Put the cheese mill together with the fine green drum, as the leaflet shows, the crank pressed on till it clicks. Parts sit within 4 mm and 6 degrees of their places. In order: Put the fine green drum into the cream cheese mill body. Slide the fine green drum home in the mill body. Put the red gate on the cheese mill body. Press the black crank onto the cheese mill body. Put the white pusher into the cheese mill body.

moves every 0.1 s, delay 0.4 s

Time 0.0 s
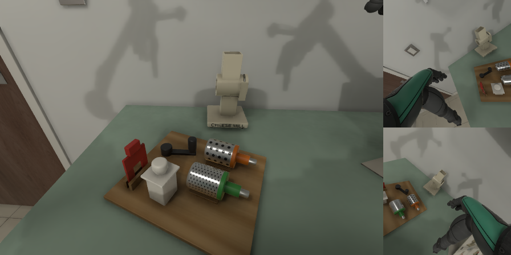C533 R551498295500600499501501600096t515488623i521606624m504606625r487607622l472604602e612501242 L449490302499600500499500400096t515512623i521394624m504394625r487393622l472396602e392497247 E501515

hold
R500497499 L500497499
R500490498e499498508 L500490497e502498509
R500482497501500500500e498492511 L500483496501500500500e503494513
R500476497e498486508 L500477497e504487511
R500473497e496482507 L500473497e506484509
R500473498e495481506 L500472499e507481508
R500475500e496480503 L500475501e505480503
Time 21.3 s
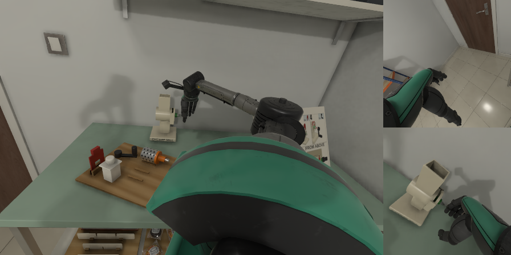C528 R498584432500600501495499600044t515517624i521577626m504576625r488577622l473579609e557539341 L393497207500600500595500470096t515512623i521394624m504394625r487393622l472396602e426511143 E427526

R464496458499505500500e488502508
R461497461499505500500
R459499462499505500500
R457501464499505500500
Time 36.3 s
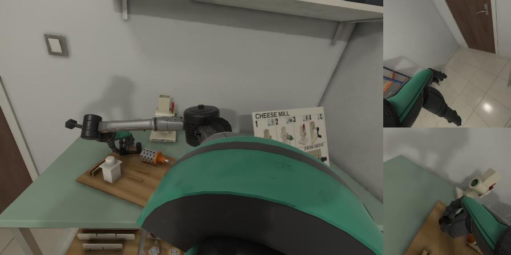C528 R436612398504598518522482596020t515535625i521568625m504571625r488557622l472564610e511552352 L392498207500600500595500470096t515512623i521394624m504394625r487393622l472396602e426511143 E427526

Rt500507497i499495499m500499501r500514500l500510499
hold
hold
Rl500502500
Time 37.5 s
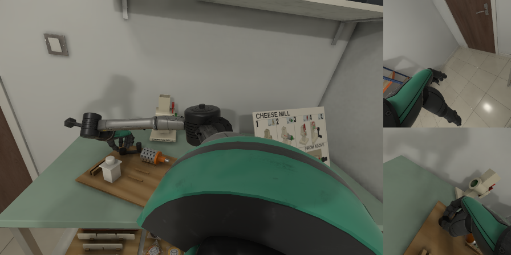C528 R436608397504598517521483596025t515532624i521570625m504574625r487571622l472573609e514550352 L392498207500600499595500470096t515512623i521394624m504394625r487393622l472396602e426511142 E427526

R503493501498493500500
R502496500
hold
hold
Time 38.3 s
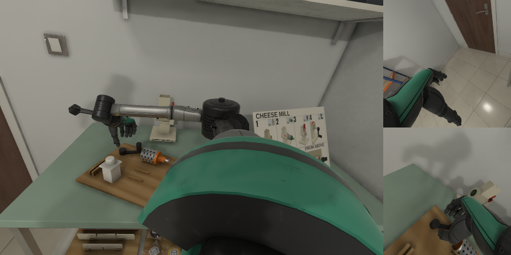C528 R438599397500599512503488599044t515518625i521576625m504577625r487577622l472579609e522546352 L392498207500600500595500470096t515512623i521394624m504394625r487393622l472396602e426511143 E427526

R500501500
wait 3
R499504501499503500500
R498509502499507500500
R497515503500508500500
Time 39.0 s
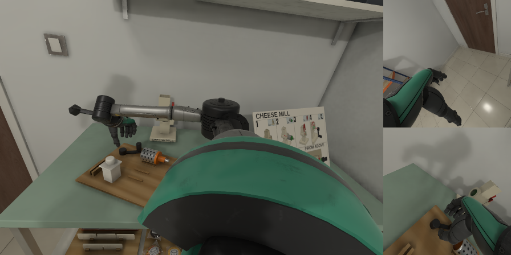C528 R438600398500599512503488599044t515518625i521576625m504577625r487577622l472579609e522546352 L392498207500600500595500470096t515512623i521394624m504394625r487393622l472396602e426511143 E427526

R497519504500508500500
R498521504
R499521503500502500500t500503500i500498500m500498500r500496500l500497500
R501520502t500506500i500495500m500495500r500494500l500495500
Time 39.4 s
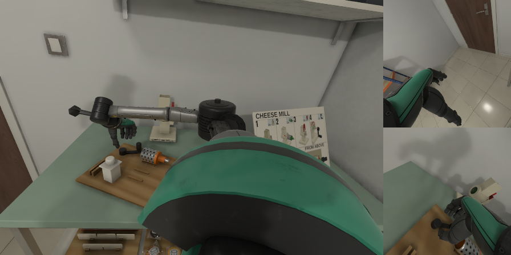C528 R438602398501599511509489599044t515518625i521576625m504577625r487577622l472579609e520547352 L392498207500600500595500470096t515512623i521394624m504394625r487393622l472396602e426511143 E427526

R501517502l500495500
R500510501t500505500i500495500m500496500r500494500l500495500
R500503500t500504500i500496500m500496500r500494500l500495500
R500500500t500504500i500496500m500496500r500494500l500495500
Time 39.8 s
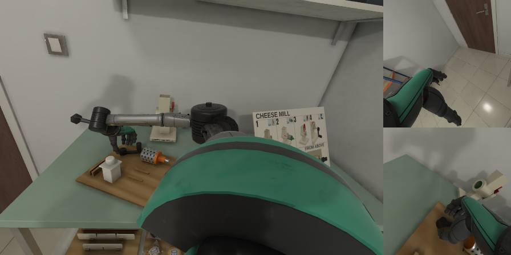C528 R437612400502599511515489598040t515520625i521575625m504575625r487574622l472576609e516550352 L392498207500600500595500470096t515512623i521394624m504394625r487393622l472396602e426511143 E427526

Rt500505500i500496500m500496500r500494499l500495500
Rt500505500i500496500m500496500r500494500l500495500
Rt499500500i500496500m500495500r500494500l500495500
Rt500504499i500499500m500499500r500499500
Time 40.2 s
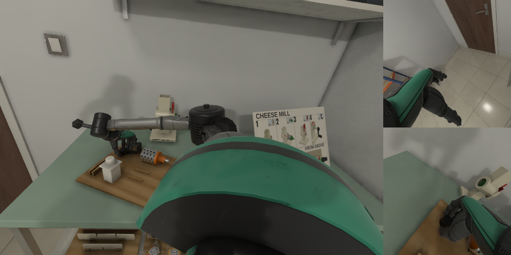C528 R437615400502599511515489598030t515525625i521569625m504570625r487568622l472571609e515551352 L392498207500600500595500470096t515512623i521394624m504394625r487393622l472396602e426511143 E427526

Rt500512497i499495499m500498499
Rt502522493i499493497m500497498
Rt502522493i499490497m501495498
Rt502521493i500488496m501492497r500499500l500499500
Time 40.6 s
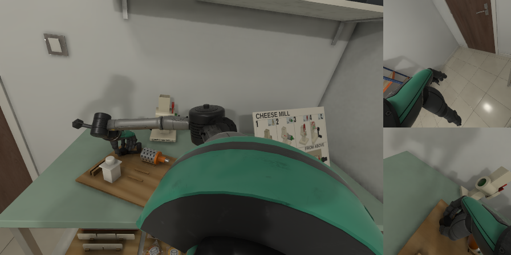C528 R437615400502599511515489598025t515526625i521566625m504566626r487560622l472565609e515551352 L392498207500600500595500470096t515512623i521394624m504394625r487393622l472396602e426511143 E427526

Rt501519494
R501498500
R501489500
R503478501
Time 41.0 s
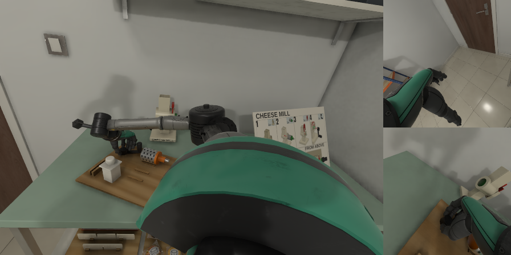C528 R437615400502599511515489598022t516531624i521567625m504568625r487562622l472564609e515551352 L392498207500600500595500470096t515512623i521394624m504394625r487393622l472396602e426511143 E427526

R510469505
R519464508
R526459512
R530457514
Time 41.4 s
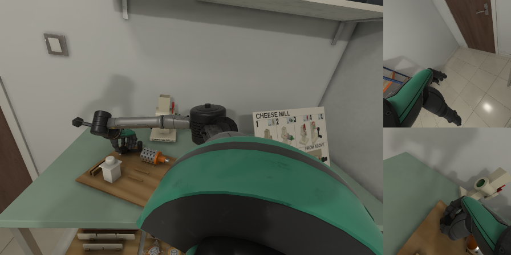C528 R438612400502599511515489598021t516531624i522566625m504568625r487561622l472563609e516551352 L392498207500600500595500470096t515512623i521394624m504394625r487393622l472396602e426511143 E427526

R532457515
R533458516
R533460517
R534461518
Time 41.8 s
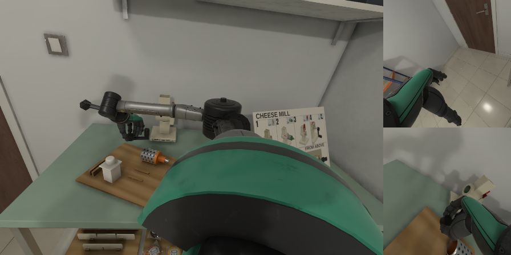C528 R446596404502599511515489598021t516531624i522566625m504568625r487561622l472563609e523546352 L392498207500600500595500470096t515512623i521394624m504394625r487393622l472396602e426511143 E427526

R535463520
R537465521
R539469523e517498495
R539473525500500501500e516500494
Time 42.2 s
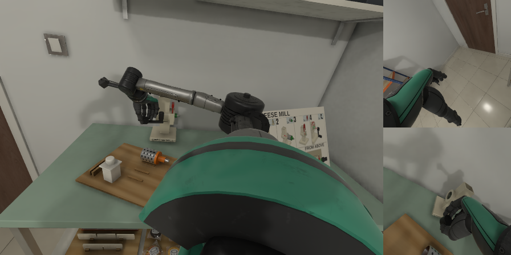C528 R460579411501599511515489598021t516531624i522566625m504568625r487561622l472563609e534541351 L392498207500600500595500470096t515512623i521394624m504394625r487393622l472396602e426511143 E427526

R536482525499501507500e516500494
R532491523498501513500
R528498520498502516500
R524501517498502518500
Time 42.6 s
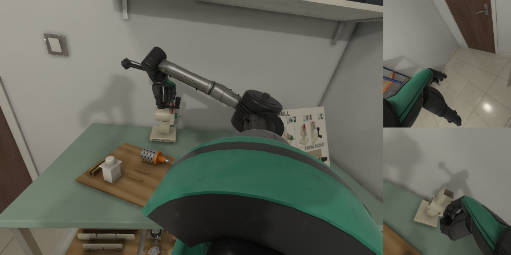C528 R477563422501599511515489598021t516531624i522566625m504568625r487561622l472563609e544539348 L392498207500600500595500470096t515512623i521394624m504394625r487393622l472396602e426511143 E427526

R520505516497502519500
R518509515497502519500
R517512515497502518500
R516515515497502518500
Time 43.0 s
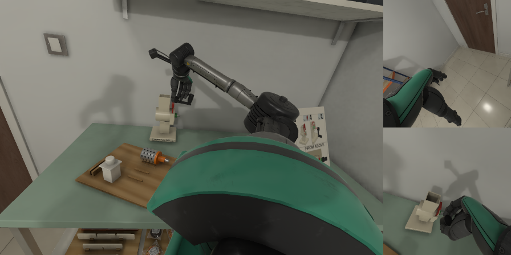C528 R488561430483598508518496598021t516531624i522566625m504568625r487561622l472563609e550538345 L392498207500600500595500470096t515512623i521394624m504394625r487393622l472396602e426511143 E427526

R514517514497502519500
R514519513497502519500
R513520513498502519500
R512521513498502519500e503514498
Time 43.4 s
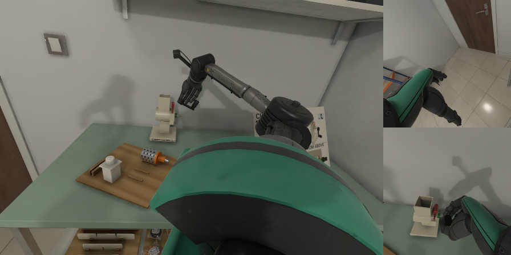C528 R494565437457590504521506598021t515531624i522566625m504568625r487561622l472563609e557539341 L392498207500600500595500470096t515512623i521394624m504394625r487393622l472396602e426511143 E427526

R510522511497502519500t503519494i499489497m500491497e500518500
R508522510497502518500
R507522510497502518500
R507521509497502519500
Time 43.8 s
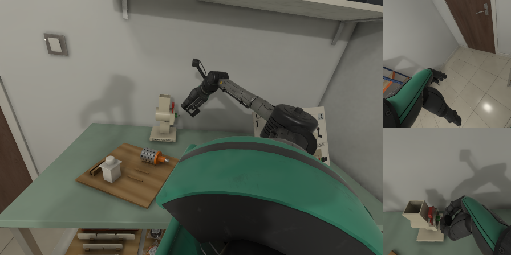C528 R499573442434575502521515597021t515531624i522566625m504568625r487561622l472563609e560543339 L392498207500600500595500470096t515512623i521394624m504394625r487393622l472396602e426511143 E427526

R506519508497502519500
R505518507497502518500
R504516506497502518500
R503514505497502518500t500519494
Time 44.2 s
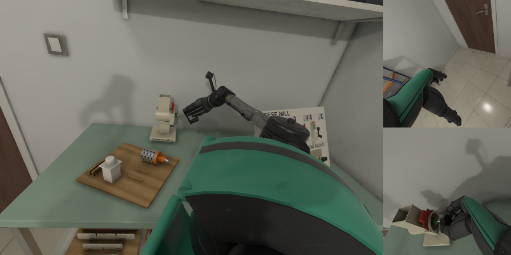C528 R502581447416554501518525595021t517531624i522566625m503567625r487561622l472563609e559550340 L392498207500600500595500470096t515512623i521394624m504394625r487393622l472396602e426511143 E427526

R502511503497502518500
R501508502497502517500
R501505501497501514500
R500503501498501510500
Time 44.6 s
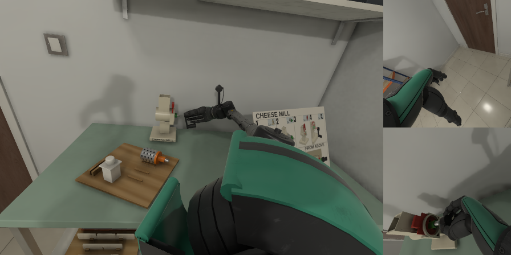C528 R503588450404530502512534593021t517531624i522566625m503567625r487561622l472563609e554558341 L392498207500600500595500470096t515512623i521394624m504394625r487393622l472396602e426511143 E427526

hold
hold
hold
hold
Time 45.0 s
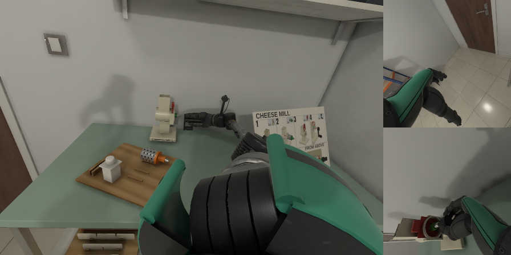C528 R504590451400507503506539592021t516530624i522565625m503567625r487561622l472563609e547564342 L392498207500600500595500470096t515512623i521394624m504394625r487393622l472396602e426511143 E427526

hold
hold
hold
R500499500
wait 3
R498499500t502529488i499484495m501488495
R496498499t503534484i498481493m501486494
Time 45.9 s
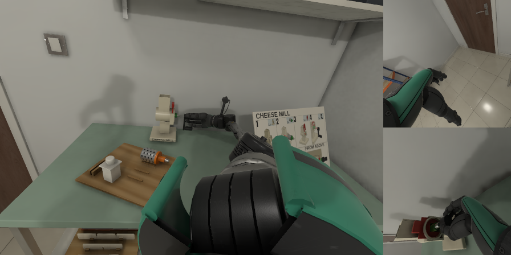C528 R504590451400505504506540591021t516530624i522565625m503567625r487561622l472563609e546565343 L392498207500600500595500470096t515512623i521394624m504394625r487393622l472396602e426511143 E427526

R495498499t503535484i498480493
R495498499500500499500
R495498499
R495497499i500480493
R494498499
R494499499501500499500
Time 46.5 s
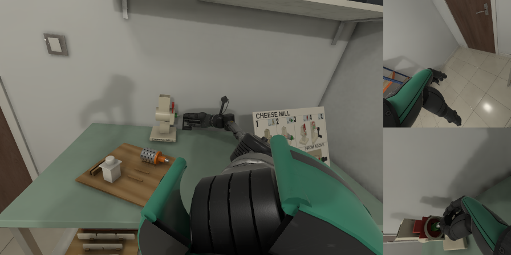C528 R502590451400505504506540591020t516532624i520565625m503567625r487561622l472563609e547565342 L392498207500600500595500470096t515512623i521394624m504394625r487393622l472396602e426511143 E427526

R494499499
R495499499
R495500500
R494500500
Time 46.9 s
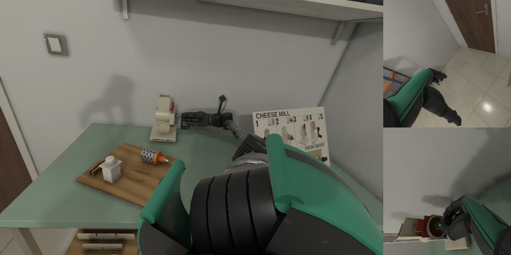C528 R500589450400506504506540592020t516532624i521565625m503567625r487561622l472563609e548565342 L392498207500600500595500470096t515512623i521394624m504394625r487393622l472396602e426511143 E427526

R494499500
R494499499
R495499499
hold
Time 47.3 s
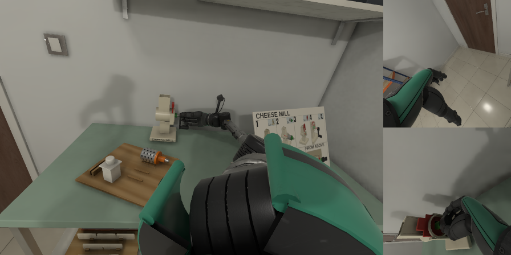C528 R497589450400507504506539592020t516532624i522565625m503567625r487561622l472563609e548566342 L392498207500600500595500470096t515512623i521394624m504394625r487393622l472396602e426511143 E427526

hold
hold
R497500500
R494500500
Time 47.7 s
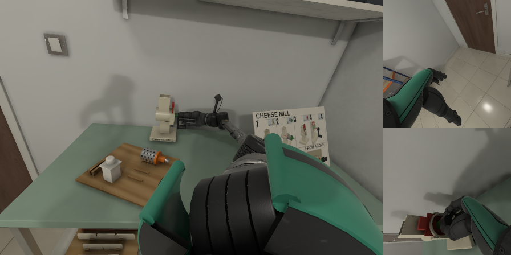C528 R495589450400507504506539592020t516532624i522565625m503567625r487561622l472563609e549566341 L392498207500600500595500470096t515512623i521394624m504394625r487393622l472396602e426511143 E427526

R493500500
R493500500
R492501500
R491501500m502485494
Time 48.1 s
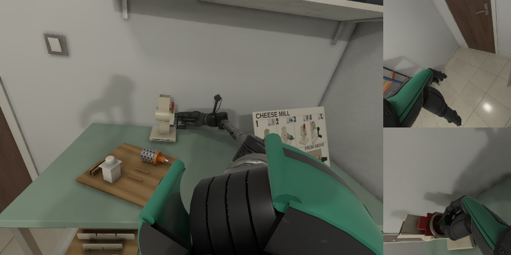C528 R494589450400507504506539592019t516532624i522565625m503568625r487561622l472563609e548566342 L392498207500600500595500470096t515512623i521394624m504394625r487393622l472396602e426511143 E427526

R490501500
hold
R489500500
hold
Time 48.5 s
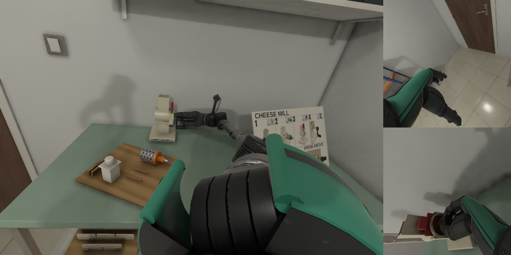C528 R493589450400506504506539592019t516532624i522565625m503567625r487561621l472563609e547566342 L392498207500600500595500470096t515512623i521394624m504394625r487393622l472396602e425511143 E427526

Rt504536482m500488496
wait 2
R488501500
R487501500
hold
R487501500
hold
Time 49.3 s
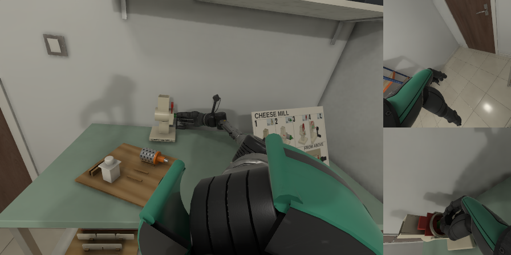C528 R493589450400507505507539592019t517532624i522565625m504568625r487561621l472563609e547566342 L392497207500600500595500470096t515512623i521394624m504394625r487393622l472396602e425511143 E427526

R486501500
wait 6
R487501500
R490501500
R492501500
R495500500
R497500500
R499500501
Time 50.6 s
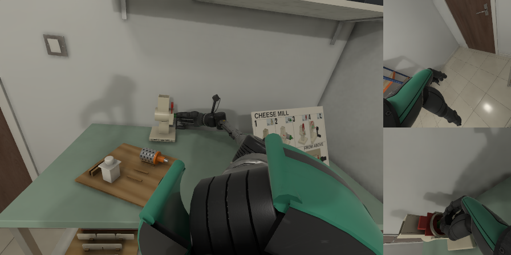C528 R493589450400507505507539592019t517532623i522565625m504568625r488560621l472563609e547566342 L392497207500600500595500470096t515512623i521394624m504394625r487393622l472396602e425511143 E427526

R501499501
R504499501
R505499500
R505499500
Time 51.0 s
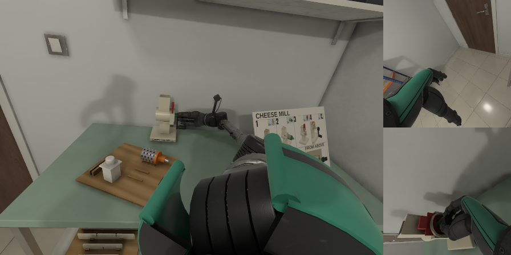C528 R494589450400507504507539592019t517532623i522565625m504568625r487561621l472563609e548566342 L392498207500600500595500470096t515512623i521394624m504394625r487393622l472396602e426511143 E427526

R505500500t503534484
hold
hold
hold
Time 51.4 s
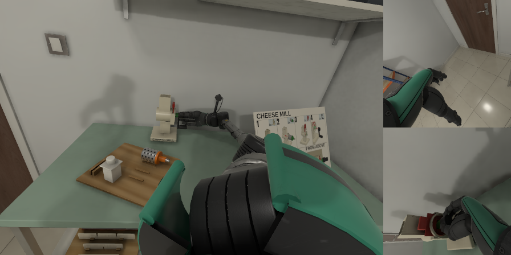C528 R496589450400507504506539592019t517533623i522565625m504568625r487561622l472563609e549565341 L392498207500600500595500470096t515512623i521394624m504394625r487393622l472396602e426511143 E427526

R501500500 B500500500
Rt502527489i499485495m501490497
R500500500t500509497i500495499m500496499
R498500500t500499500i500501500m500501500r500501500l500501500
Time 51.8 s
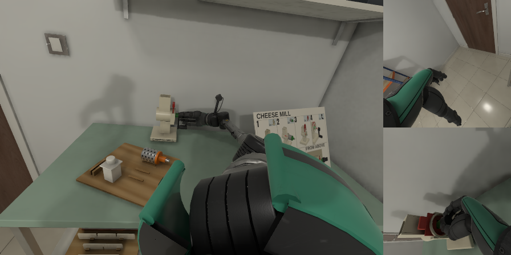C528 R496589450400507503506539592019t517533623i522565625m504568626r487561622l472563609e549565342 L392498207500600500595500470096t515512623i521394624m504394625r487393622l472396602e426511143 E427526

R498499500t500499500r500502500l500502500
Rt500499500i500502500m500502500r500503500l500503500
Rt500499500i500502500m500502500r500503500l500503500
Rt500494500i500506500m500506500r500507500l500507500
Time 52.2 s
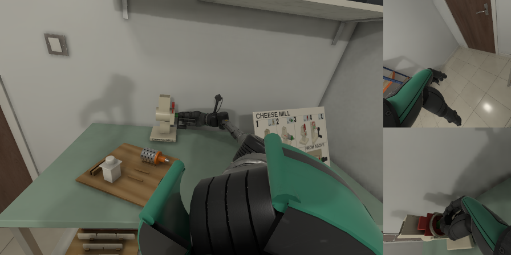C528 R495589450400507504506539592022t517531624i522566625m503569626r487561622l472563609e548566342 L392498207500600500595500470096t515512623i521394624m504394625r487393622l472396602e426511143 E427526

R500500500t499487500i499510500m500510499r500511500l500513500
R501500500i499507500m501508499r500511500
R502500500t499493500m501503500r500508500
R504500500m500498500
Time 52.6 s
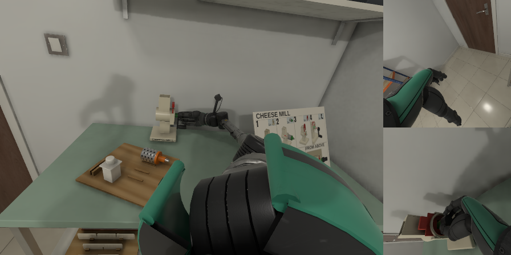C528 R495589450400507504506539592026t517530624i522568625m503571626r487564622l472566609e549565342 L392498207500600500595500470096t515512623i521394624m504394625r487393622l472396602e426511143 E427526

R512499500m500497500
R520498500501499499500
R519495500504496496500
R512489500507493493500m500499500
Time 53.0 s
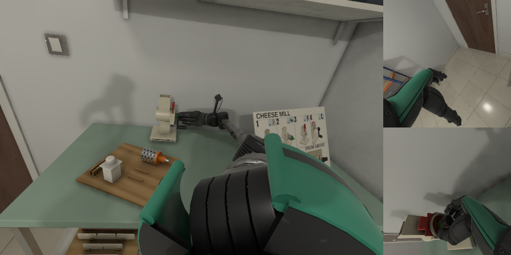C528 R496589450400507504506539592045t516518624i521576625m504579625r487576622l472578609e548565342 L392498207500600500595500470096t515512623i521394624m504394625r487393622l472396602e426511143 E427526

R502483499510491491500
R495478498511490490500
R489472497511489489500
R485468496511489489500
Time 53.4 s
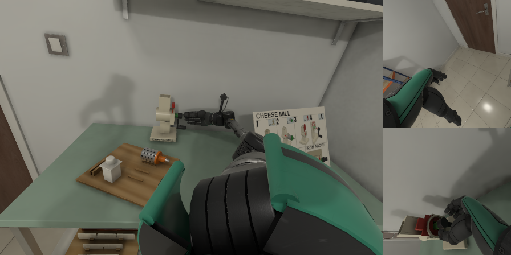C528 R502587450401511501504535593044t515517624i521576625m504577625r487577622l472579609e548564342 L392498207500600500595500470096t515512623i521394624m504394625r487393622l472396602e426511143 E427526

R481463494512489489500
R477460493512490490500
R473458491512490490500
R471457489511489489500
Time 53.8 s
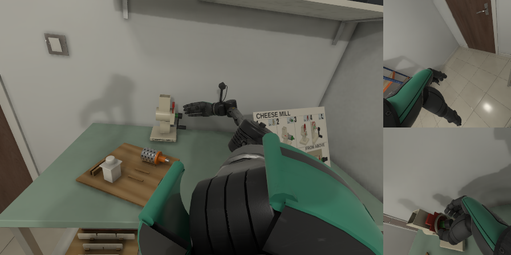C528 R500578449404527489494521598044t515518624i521576625m504576625r487577622l472579609e544557346 L392498207500600500595500470096t515512623i521394624m504394625r487393622l472396602e426511143 E427526

R469456487511489489500
R467457485512489490500
R467459482512490490500
R467462479511490490500
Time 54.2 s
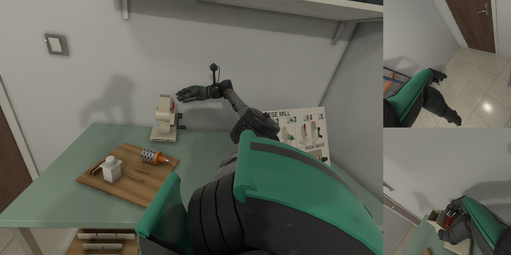C528 R490562445412544481481505598044t515518624i521576625m504576625r487577622l472579609e544550347 L392498207500600500595500470096t515512623i521394624m504394625r487393622l472396602e426511143 E427526

R469466475511489489500
R469470473512489489500
R471475470512489490500
R473480467511489490500
